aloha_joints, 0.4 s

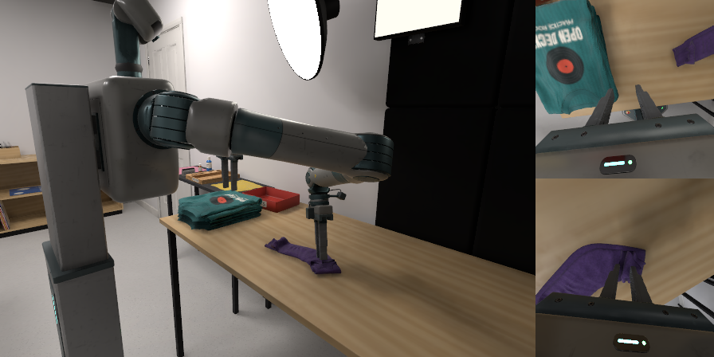R joints 78 41 -104 103 -103 87 -82, 528 -285 40, -15 -24 -96, -52 -81 28, 24. L joints 82 41 -86 129 85 -93 87, 465 161 198, 0 0 -100, 0 -100 0, 51. Torso joints 752. Base. Camera -214 -867 512, 64 74 -22, 76 -65 0
[1.437, 0.715, -1.497, 2.244, 1.481, -1.621, 1.522, 0.39, 1.356, 0.721, -1.812, 1.802, -1.789, 1.523, -1.431, 0.18, 0.752, 0.000, 0.000, 0.000]

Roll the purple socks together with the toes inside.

[1.439, 0.714, -1.497, 2.244, 1.482, -1.622, 1.524, 0.39, 1.358, 0.937, -1.723, 1.990, -1.823, 1.342, -1.471, 0.18, 0.752, 0.000, 0.000, 0.000]
